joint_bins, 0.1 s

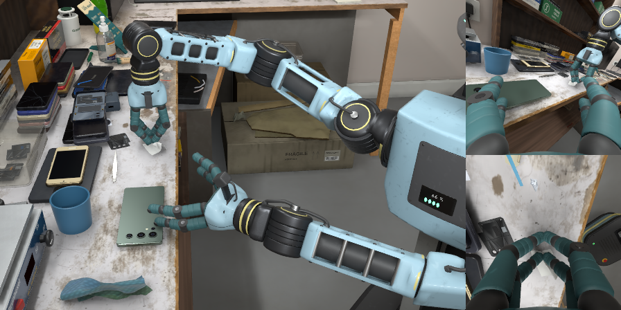R joints 47 107 -33 78 99 -107 -163, 297 -636 16, 0 0 -100, -78 62 0, 0, tips 18 -4 132, 19 6 132, -19 6 132, -19 -8 132. L joints 79 -22 -80 53 -48 12 -131, 440 -399 52, 9 -99 -3, -95 -10 28, 112, tips 19 66 131, 19 -66 131, -19 -66 131, -19 66 131. Torso joints 354. Camera 956 151 599, -65 -54 -53, -64 77 0

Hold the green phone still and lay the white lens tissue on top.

109 129 150 123 130 123 130 0 128 128 128 128 128 128 128 128 128 128 128 128 128 128 128 128 128 128 128 255 128 128 128 128 128 128 128 128 128 128 128 128 128
